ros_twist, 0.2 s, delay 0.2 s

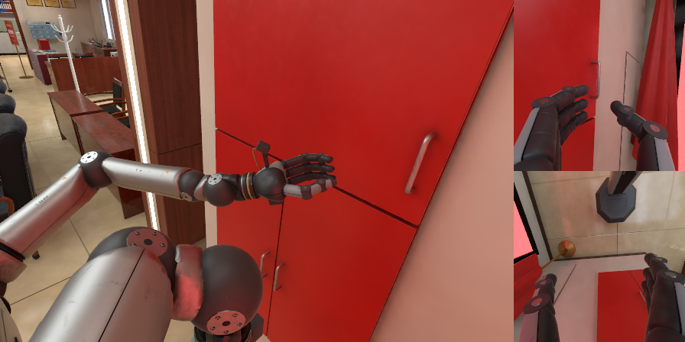R 338 -255 1424, 1 0 -100, 1 100 0, 126, tips 0 -75 145, 23 74 147, 0 74 147, -23 74 147. L 682 -146 1606, 58 -76 30, -79 -61 -3, 33, tips 0 26 145, 23 -25 147, 0 -25 147, -23 -24 147. Camera 230 -396 1879, 62 62 -48, 73 -68 6

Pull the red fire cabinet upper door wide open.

right_twist: {linear: {x: 0.000, y: -0.006, z: -0.001}, angular: {x: 0.01, y: 0.00, z: 0.00}}
right_gripper: {position: 0.126}
right_thumb: {thumb_x: 0.000, thumb_y: 0.000, thumb_z: 0.000}
right_index: {index_x: 0.000, index_y: 0.000, index_z: 0.000}
right_middle: {middle_x: 0.000, middle_y: 0.000, middle_z: 0.000}
right_ring: {ring_x: 0.000, ring_y: 0.000, ring_z: 0.000}
left_twist: {linear: {x: 0.066, y: -0.151, z: 0.049}, angular: {x: 0.06, y: 0.16, z: 0.64}}
left_gripper: {position: 0.033}
left_thumb: {thumb_x: 0.000, thumb_y: 0.000, thumb_z: 0.000}
left_index: {index_x: 0.000, index_y: 0.000, index_z: 0.000}
left_middle: {middle_x: 0.000, middle_y: 0.000, middle_z: 0.000}
left_ring: {ring_x: 0.000, ring_y: 0.000, ring_z: 0.000}
